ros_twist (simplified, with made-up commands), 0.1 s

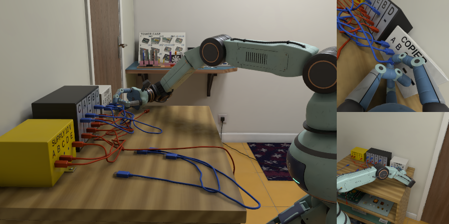R 634 -249 865, 67 74 -5, 73 -66 18, 16, tips 0 28 102, 10 0 142, -10 -2 142. Base. Camera 405 944 1160, 2 -96 -26, -100 -2 -1

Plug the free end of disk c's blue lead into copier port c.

twist: {linear: {x: 0.011, y: 0.000, z: -0.001}, angular: {x: 0.00, y: 0.00, z: -0.07}}
gripper: {position: 0.013}
thumb: {thumb_x: 0.000, thumb_y: 0.000, thumb_z: 0.000}
index: {index_x: 0.000, index_y: 0.000, index_z: 0.000}
middle: {middle_x: 0.000, middle_y: 0.000, middle_z: 0.000}
cmd_vel: {linear: {x: 0.000, y: 0.000}, angular: {z: 0.00}}
